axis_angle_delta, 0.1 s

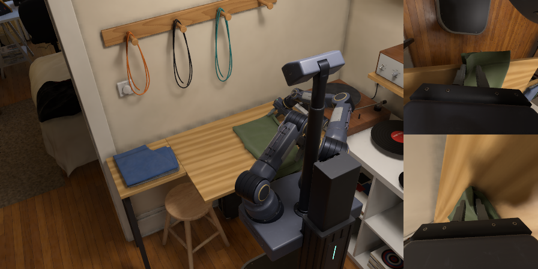R 686 -332 813, 49 45 -75, -55 -50 -67, 24. L 295 -231 814, 0 45 -89, 0 89 45, 24. Base. Camera -844 770 2173, 73 -30 -62, -45 -89 -9

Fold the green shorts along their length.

right position: -0.1 -0.4 0.0; rotation: -0.51 -0.52 -0.68 0.1
left position: 0.0 -0.2 0.1; rotation: -0.41 -0.90 -0.12 0.1
base: 0.0 0.0 0.0
